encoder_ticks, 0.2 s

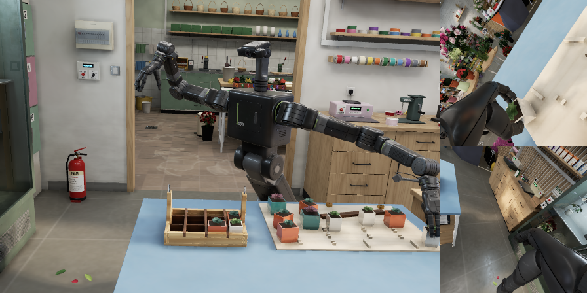R joints 124 87 -72 110 -85 103 -157, 324 -437 411, 0 0 -100, 100 0 0, 96, tips 15 -12 123, 21 106 124, 4 106 125, -13 107 122, -28 104 102. L joints 114 122 -108 58 90 -47 -37, 69 864 63, -12 17 -98, -84 -55 0, 40, tips 15 -19 124, 24 -74 125, 6 -74 125, -10 -40 62, -21 -40 56. Torso joints 325. Base. Camera 1499 1213 657, -69 -67 -26, -71 71 5
3462,3038,1229,3295,1075,3224,263,96,15,-12,123,21,106,124,4,106,125,-13,107,122,-28,104,102,3339,3435,815,2707,3076,1508,1627,40,15,-19,124,24,-74,125,6,-74,125,-10,-40,62,-21,-40,56,325,0,0,2048

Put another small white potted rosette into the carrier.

3461,3039,1229,3294,1076,3224,263,96,15,-12,123,21,106,124,4,106,125,-13,107,122,-28,104,102,3311,3436,854,2724,3071,1488,1642,26,16,-25,124,24,-70,125,6,-71,124,-10,-40,60,-21,-40,54,325,0,0,2048
